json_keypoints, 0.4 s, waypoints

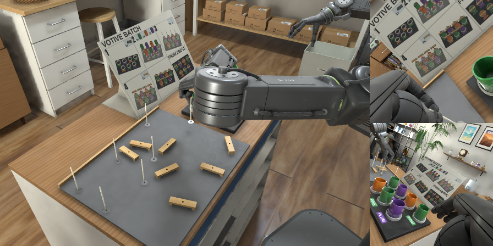R 519 -256 187, -3 44 -90, 59 73 34, 81, tips 13 -10 103, 18 89 104, 3 90 105, -11 90 102, -24 88 86. L 503 319 123, 1 0 -100, -93 -36 -1, 0, tips 13 -34 105, 13 -47 106, 5 -36 61, -8 -34 54, -18 -33 49. Base. Camera -129 807 662, 63 -46 -62, -59 -81 1
{"right": {"points": [523.2, -309.0, 294.5, 489.8, -292.9, 169.8, 549.2, -219.2, 203.9], "thumb": [12.5, -10.4, 103.3], "index": [17.7, 89.0, 104.3], "middle": [3.3, 89.6, 105.3], "ring": [-10.5, 89.9, 102.2], "little": [-23.6, 87.9, 85.8]}, "left": {"points": [502.4, 318.2, 242.6, 493.8, 315.0, 122.5, 512.4, 322.3, 122.7], "thumb": [12.7, -33.7, 104.7], "index": [13.5, -46.8, 105.5], "middle": [5.2, -36.3, 61.0], "ring": [-7.9, -34.0, 54.5], "little": [-18.2, -33.1, 49.1]}, "base": [0.0, 0.0, 0.000]}

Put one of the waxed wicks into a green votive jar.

{"right": {"points": [523.1, -309.2, 294.6, 489.7, -293.1, 169.8, 549.1, -219.4, 204.0], "index": [17.8, 89.0, 104.3]}, "left": {"points": [533.6, 258.9, 292.5, 524.0, 256.7, 172.5, 542.9, 263.1, 172.5], "thumb": [13.2, -35.5, 104.3], "index": [13.5, -45.0, 105.0], "middle": [5.2, -36.2, 61.5], "ring": [-8.0, -34.1, 55.3], "little": [-18.1, -33.1, 49.0]}, "base": [-0.1, 0.1, 0.000]}
